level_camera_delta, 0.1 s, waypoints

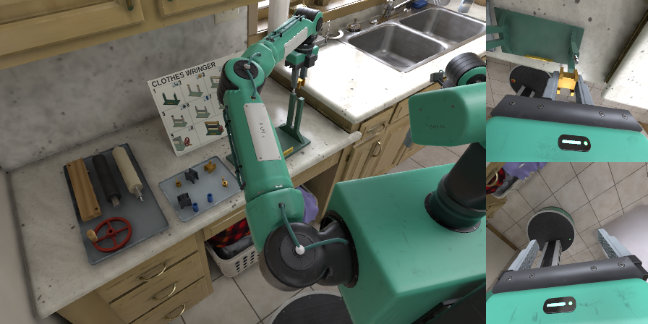R 517 577 625, 0 100 0, 98 0 20, 110. L 191 582 926, 0 100 -1, 76 1 65, 29. Base. Camera 856, 0 73 68, 100 0 0

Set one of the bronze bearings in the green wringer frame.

R500500500500500500500 L507496515501500500496 B500500500
